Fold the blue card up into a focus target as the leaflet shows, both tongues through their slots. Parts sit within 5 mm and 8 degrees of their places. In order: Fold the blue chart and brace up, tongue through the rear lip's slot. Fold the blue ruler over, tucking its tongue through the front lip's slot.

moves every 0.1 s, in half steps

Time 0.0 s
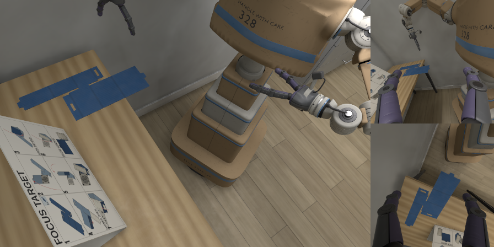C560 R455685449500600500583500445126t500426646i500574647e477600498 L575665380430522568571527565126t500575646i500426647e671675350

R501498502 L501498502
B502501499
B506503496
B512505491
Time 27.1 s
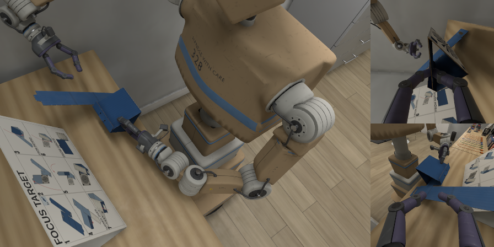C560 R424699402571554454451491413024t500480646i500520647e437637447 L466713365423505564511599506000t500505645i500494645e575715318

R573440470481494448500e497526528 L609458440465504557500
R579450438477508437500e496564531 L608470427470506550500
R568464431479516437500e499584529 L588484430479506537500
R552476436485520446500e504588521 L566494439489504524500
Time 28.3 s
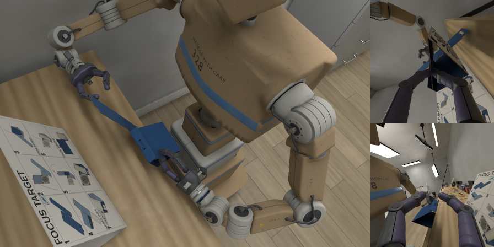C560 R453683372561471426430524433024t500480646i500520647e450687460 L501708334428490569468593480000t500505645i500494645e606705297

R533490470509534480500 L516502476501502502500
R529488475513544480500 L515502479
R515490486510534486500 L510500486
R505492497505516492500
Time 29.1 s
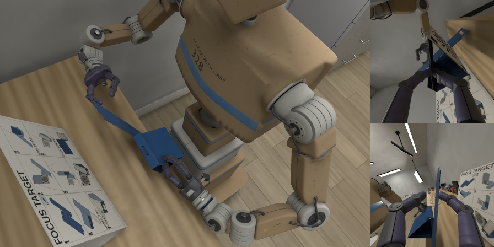C560 R457681367537471412420538454024t500479646i500520647e473707466 L503709330429489569467592481000t500505645i500494645e607703295

hold
L502498503
hold
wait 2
R498498475501494497500t500505500i500495500
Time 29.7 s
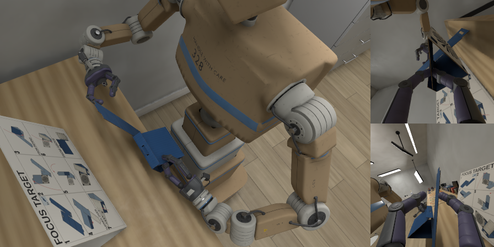C560 R457681367537471412420537454024t500479646i500520647e473707466 L503709330429489569467592481000t500505645i500494645e607703295

R497498450498490494500
R504492446t500506500i500495500
R515486457t500505500i500494500 L501498502
R515486479500500500500t500505500i500495500
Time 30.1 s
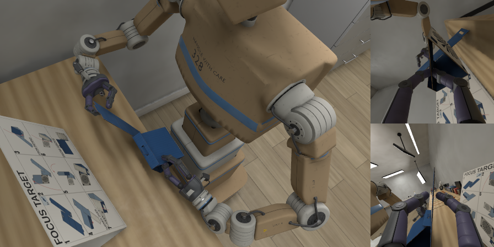C560 R458680356541469414423539450011t500486646i500514647e469706456 L503709330429489569467592481000t500505645i500494645e607703295

R507492496t500505500i500494500
Rt500505500i500494500
Rt500505500i500494500
R501498502t500501499i500498499
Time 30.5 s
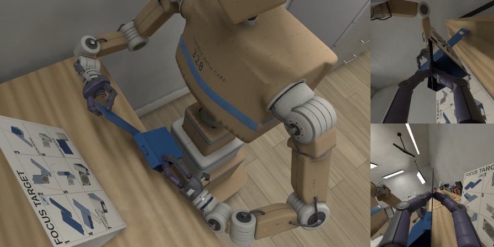C560 R459680355541469414423539450000t500492646i500508647e470706455 L503709331429489569467592481000t500505645i500494645e607703295

Rt500511494i500483491
Rt500521488i500470481
R501498502t500527483i500463473 L500498500
R499502503501504502500 L493506497501504502500
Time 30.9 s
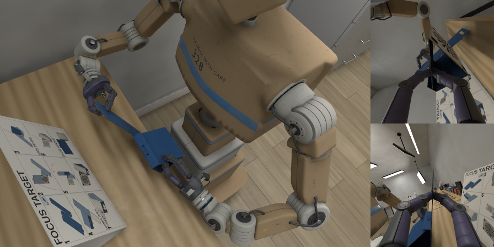C560 R459680355541469414423539450000t500495645i500506646e470706455 L503709330429489569467592481000t500505645i500494645e607703295

R500508504502508506500t500525484 L487516494500508504500
R512510511496506512500 L492524495496506512500
R527508521491504520500 L503528501490504518500
R539504525488502522500 L511524507487502520500
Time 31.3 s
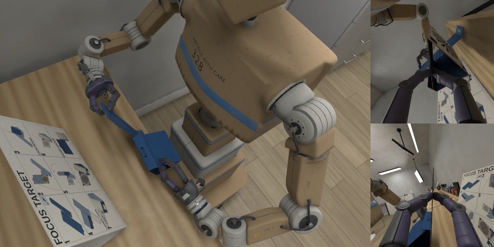C560 R461682357539471413418531453000t500495645i500506646e473708459 L501714330433485573458589480000t500505645i500494645e601703293

R539502525488500522500 L515518509488500519500
R520502513 L505508504496500505500
R494502499 L489498493508500486500
R467510481503500493500 L467496481520500461500
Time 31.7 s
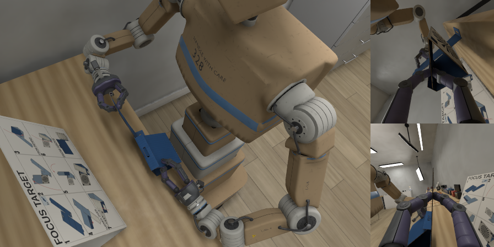C560 R466683360542470414415521451000t500495645i500506646e474708461 L502716330434484574454586477000t500505645i500494645e600703292

R446522470506500487500 L449498471534500441500t500476485i500536474
R438536466509500485500 L440508465543500426500
R440548465511500484500 L437520464546500419500
R446556470511500484500 L441532466544500420500
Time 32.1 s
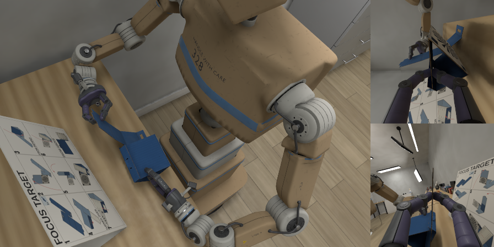C560 R452691352539470413418533453000t500495645i500506646e465704453 L489719323430499571505600507000t500505645i500494645e589703291

R455558474511500484500 L449540471542500424500
R468552483509500485500 L462542477537498434500
R478546488507500489500 L473538484530498446500
R487532494506502494500 L486528492520500461500
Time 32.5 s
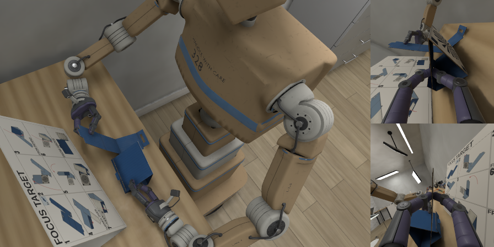C560 R444703347536471411423545454000t500495645i500506646e458697444 L479729317433512573551579534000t500505645i500494645e574699288

R494518499505502497500 L492516495513500475500
R499506503 L499506498
L503500501502500496500
L503498501
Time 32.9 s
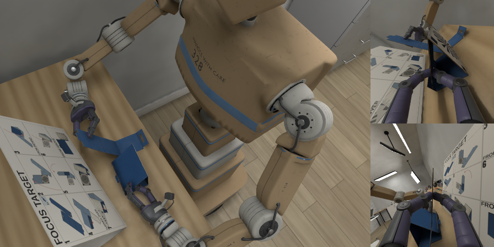C560 R443706347535473410423547456000t500495645i500506646e457696443 L478731317434515574560571538000t500505645i500494645e569697287

R501496502
hold
hold
L504498500t500482490i500529482
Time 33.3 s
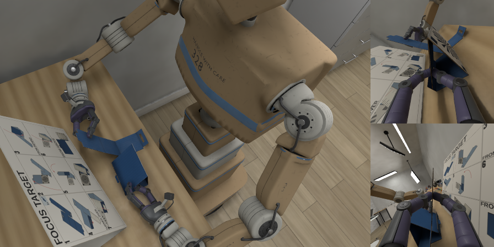C560 R443706347535473410423547456000t500495645i500506646e457696443 L478731316435515574560571538000t500505645i500494645e569697287

L507496496t500494497i500511495
L511494488t500501500i500499500
L522492479499498498500t500503500i500497500
L557490464500492493500t500505500i500497499
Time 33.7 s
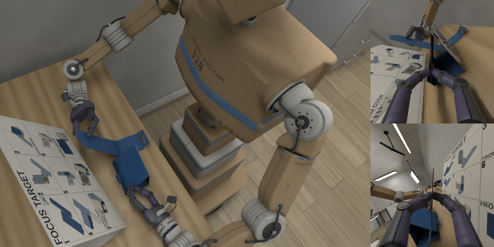C560 R443706347535473410423547456000t500495645i500506646e457696443 L480731314434516573560570539000t500507645i500490647e571697286

L593486456506486487500t500519500i500484499e610510487
L610484483509480477500t500519501i500482500
L607484523511474472500i500486501
L591486565511470469500
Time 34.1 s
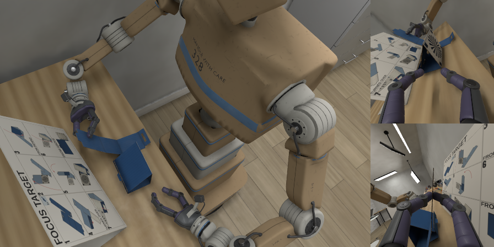C560 R443706347535473410423547456000t500495645i500506646e457696443 L501729310427524564564558551034t500526646i500475646e600701290

L566488600511472469500
L537492619513470468500
L513494622514468465500
L478496615513468468500
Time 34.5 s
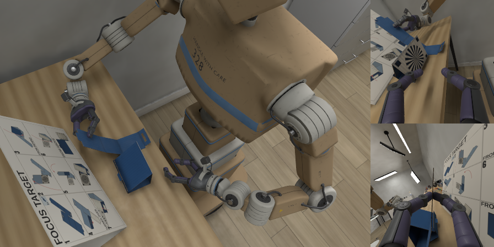C560 R443706347535473410423547456000t500495645i500506646e457695443 L510728336421540547561534572038t500527646i500473647e618707309

L445500608511472472500
L427508601508478476500
L425516595506482480500
L440520573503488486500
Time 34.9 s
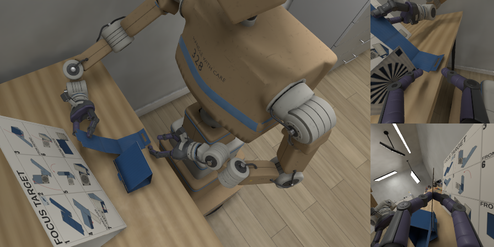C560 R443706347535473410423547456000t500495645i500506646e457695443 L494731357422550538552519583038t500527646i500473647e603717328

L458520553502494492500
L480512524
L495504508
hold
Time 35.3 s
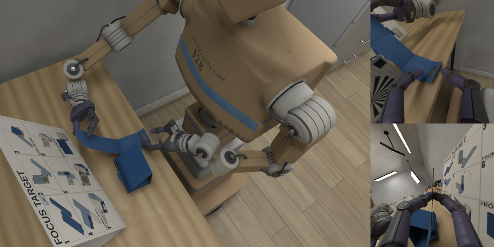C560 R443706347535473410423547456000t500495645i500506646e457696443 L489733362423552537551517584038t500527646i500473647e597718338

R504496500
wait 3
L502498496
hold
L502498499
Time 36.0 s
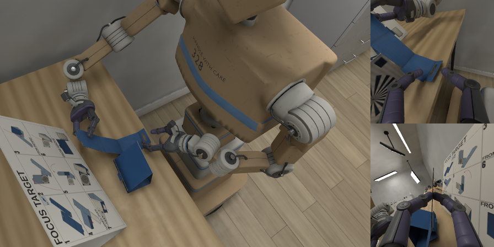C560 R443706347535473410423547456000t500495645i500506646e457696443 L490733361423552537551517584038t500527646i500473647e597718337

hold
hold
L497510499497500502500
L491522496
L490520495500500500500
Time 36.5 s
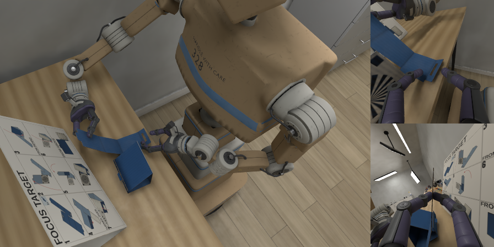C560 R443706347535473410423547456000t500495645i500506646e457696443 L488736361422552536551519584038t500527646i500473647e597718338

L489512493503500498500
L481504488505500497500
L476500484507500496500
L483500487514500491500
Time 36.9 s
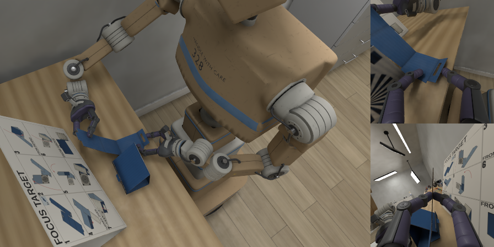C560 R443706347535473410423547456000t500495645i500506646e457696443 L484738359424552538552515584038t500528646i500473647e592718335

L491498494520500487500
L498500497525500484500
L501506497527500483500
L502504499519500488500
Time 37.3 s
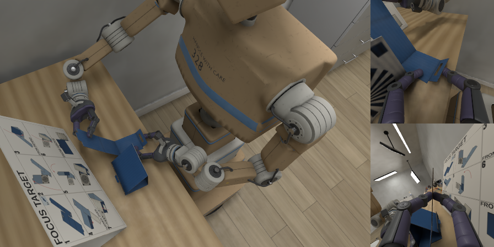C560 R443706347535473410423547456000t500495645i500506646e457696443 L483738358429552547552494585038t500528646i500473646e585718329

L504504500
hold
hold
R514488508493500511500
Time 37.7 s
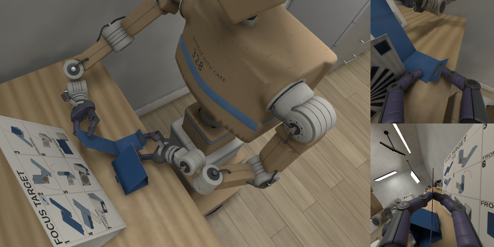C560 R443707347535473410423547456000t500495645i500506646e457696443 L482738358430552549552491585038t500528646i500473646e584718328

R530482514485500528500
R549478526473500548500
R567476535463500566500
R571484538459502573500
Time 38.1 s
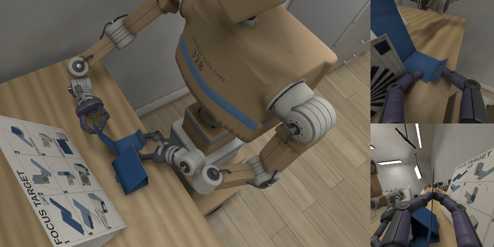C560 R453703352544470415413511451000t500495645i500506646e459698450 L482738358430552549552491585038t500528646i500473646e584718328

R567494535458502576500
R560504531460500575500
R553514528459498573500 Li500500501
R545522523458498576500
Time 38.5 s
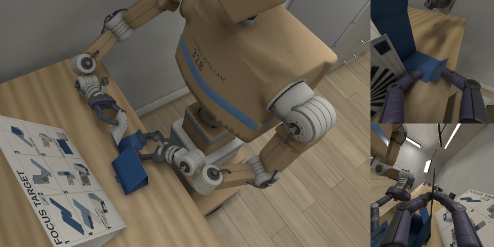C560 R466704360559474424425448459000t500495645i500506646e457696457 L483738358430552549552491585038t500528646i500473646e584718328

R535528518460500575500 Li500499501
R527534513460500575500 Li500499501
R521536510460500575500
R513538506460500575500
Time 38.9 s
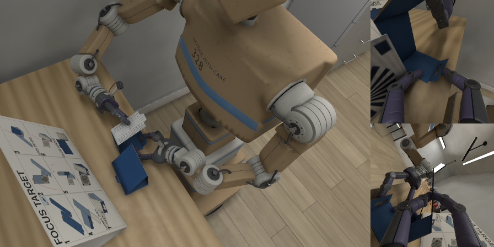C560 R472712363570488429466408482000t500495645i500506646e451689458 L483738358430552549552491585038t500528646i500473647e584718328

R507540503460500575500
R499542498459500578500
R494540494460500575500
R489538493462500574500
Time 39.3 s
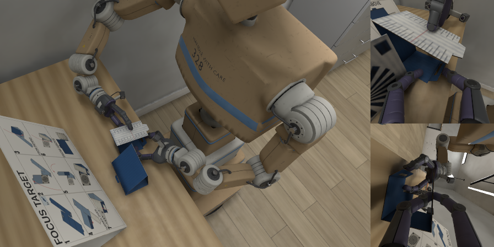C560 R472721363572505430515402509000t500495645i500506646e448684457 L483738358430552549552491585038t500528646i500473647e584718328

R486536492464500570500 Li500498501
R487526491472500553500
R491512494484500534500
R498502497494502516500
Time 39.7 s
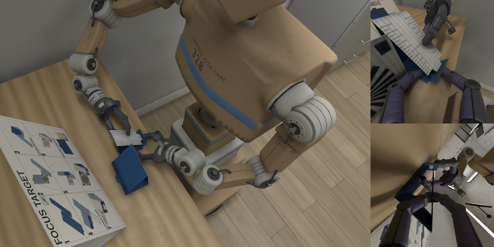C560 R469728361566519428557424532000t500495645i500506646e446681457 L483738358430552549552491585038t500528646i500473647e584718328

R502500499
R503498501500500500500
hold
hold
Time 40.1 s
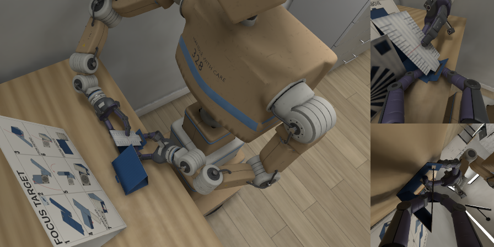C560 R468729361566520427558425532000t500495645i500506646e446681458 L483738358430552549552491585038t500528646i500473647e584718328

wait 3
R500498500
hold
Li500498501
hold
Li500497501
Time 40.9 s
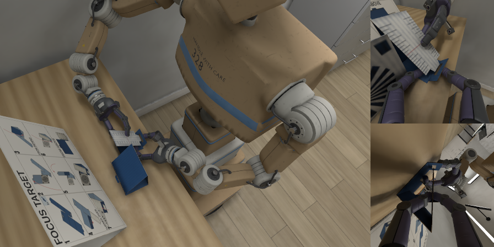C560 R468729361566520427558425532000t500495645i500506646e446681457 L483738358430552549552491585038t500528646i500473647e584718328

L503506501502496496500
L501504502507490493500
L498504504514480491500e506504536
L496502505517472489500
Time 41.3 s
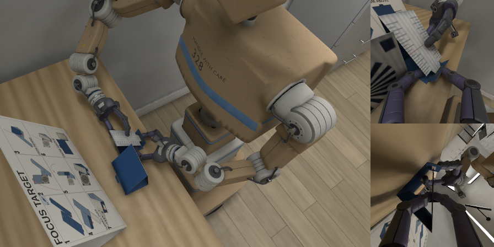C560 R468729361566520427558425532000t500495645i500506646e446681457 L482738358427551546545485588037t500528646i500474646e585718332

L497502507517468489500
L495502508515466493500
L495504508511468495500i500495501
L497504507507472496500
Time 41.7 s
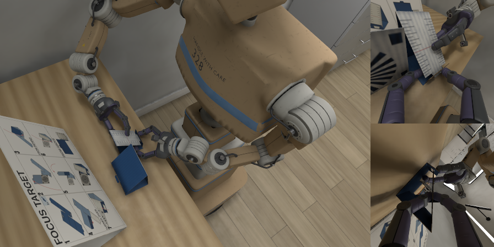C560 R468729361566520427558425532000t500495645i500506646e446681458 L480737359420550532520473594037t500528646i500474646e590718346

L499506503503482498500
Li500494502
hold
hold
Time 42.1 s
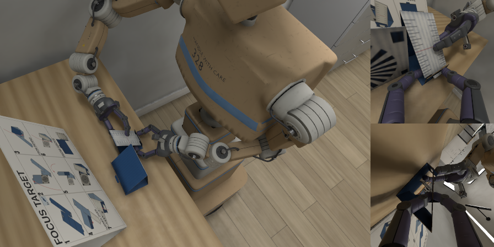C560 R468729361566520427558425532000t500495645i500506646e446681457 L480737359418550528515472595037t500528646i500475646e593717352

R504500500498500504500 Li500493502
R506500501495500508500
R509500504495500510500 Li500492502
R511502502495500510500
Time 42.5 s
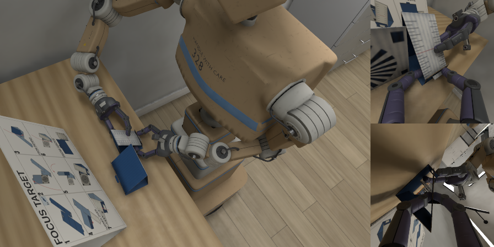C560 R469729362565521427562429534000t500495645i500506646e446681459 L480737359418550528515472595037t500528646i500475646e593717352

Li500491503
hold
R506500501
L503506501501500497500i500490502
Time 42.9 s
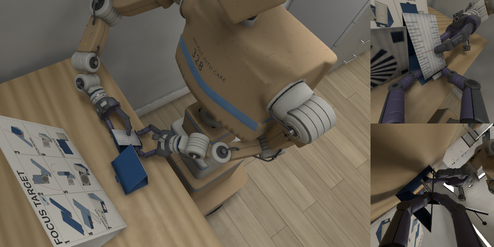C560 R469729362564521426563431535000t500495645i500506645e446681459 L480737359418550527515472595037t500528646i500475646e593717352

hold
Li500489502
hold
Le503506460
L500506500i500489502e506512416
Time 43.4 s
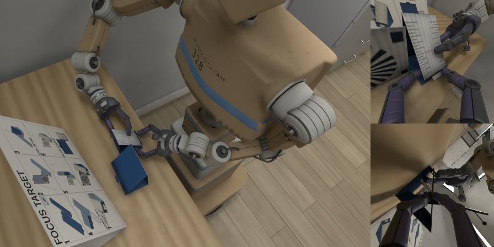C560 R469729362564521426563431535000t500495645i500506645e446681459 L480737359418550527515472595037t500528646i500474646e593717349

L502506499i500489502e501510397
Le494504397
Le487496397
Le479490400
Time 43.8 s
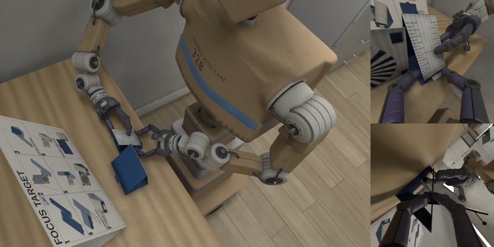C560 R469729362564521426563431535000t500495645i500506645e446681459 L480737359418550527515472595038t500528646i500473646e593718328

Le472484404
Lt500501500e466478413
R504498500 Le461472420
Le456466423
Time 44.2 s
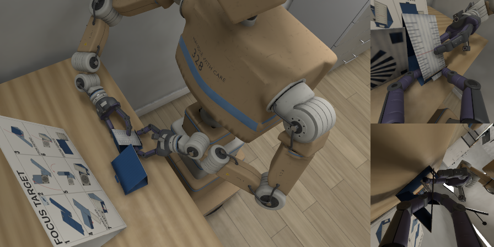C560 R469730362564521426563431535000t500495645i500506645e446681459 L480737359418550528515472595039t500528646i500473646e586714309

Le453464430
Le448460436
Rt500514492i500478488 Le456466452
Rt500501499i500498499 L503504498t500499500
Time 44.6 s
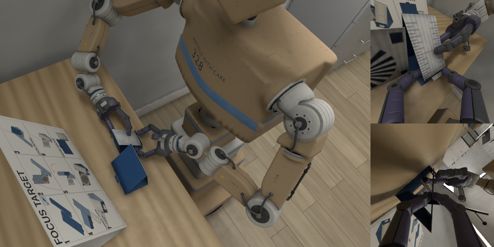C560 R469729362564521426563431535000t500495645i500506646e446681459 L480737359418550528515472595039t500528646i500473646e577706296

R504498502t500498500i500502500
Rt500497500i500504500 L503502498
R499496506t500491500i500509500 L503498498
R491494513t500488500i500511500 L506496498i500490502
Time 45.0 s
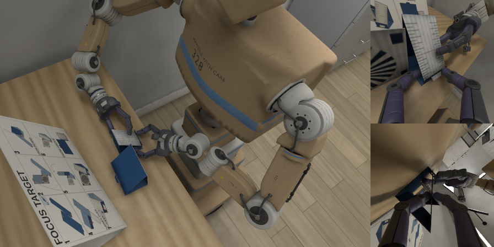C560 R469729362564522426563431535005t500489645i500511646e446681460 L480736359418551528515472595041t500528646i500470647e576706295

R483488522i500508501 L515492493
R475482532t500496501 L528486480i500496501e517484475
R474464533492500495500 L545472462i500501500e534472457
R482436523483500487500 L562450444i500507498e553454438
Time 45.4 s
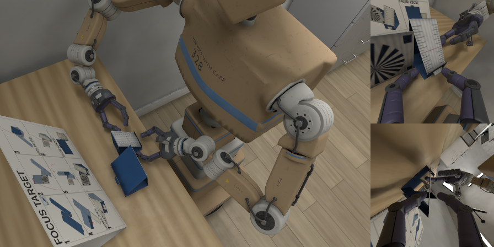C560 R464727368564521426563431535022t500480646i500518647e445678465 L484734356419551528514472595047t500528646i500464649e581702290

R490410514474500478500 L570434432i500508498e562432425
R490390511467500471500 L569426426e560412419
R493392511465500470500 L559432432i500503499e549404429
R495418510472500475500 L538448452e529418449
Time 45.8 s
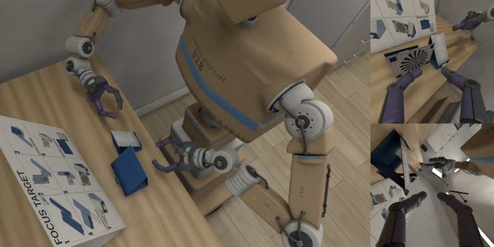C560 R461704371565491425550430551022t500480646i500518647e448679471 L499719339418551527514472595039t500527646i500472647e593686274

R495440510479500482500 L520464468i500501500e503420456
R497466507486500490500 L508482483e492446472
Le495478489
R503498501499500498500 L503498501
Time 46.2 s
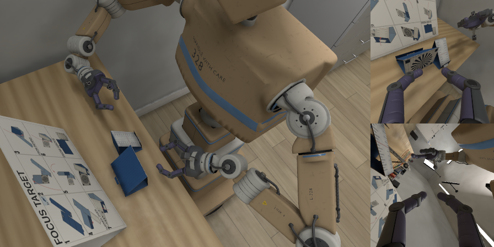C560 R460696373564478426544431558022t500480646i500518647e450682472 L501714335419551528514472595039t500527646i500472647e594675269

hold
hold
hold
hold
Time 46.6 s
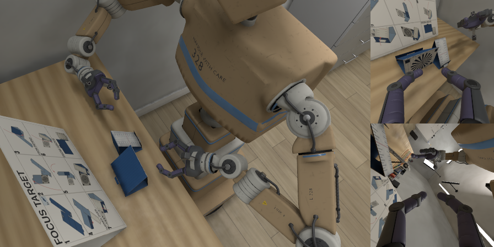C560 R460696372564478426544431558022t500480646i500518647e450682472 L501714335419551528514472595039t500527646i500472647e594675268

L503498501
hold
R503496501
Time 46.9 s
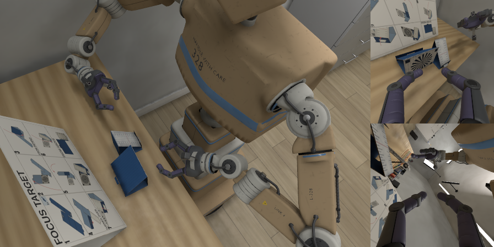C560 R460696372564478426544431558022t500480646i500518647e450682472 L501714335419551528514472595039t500527646i500472647e594674268

done
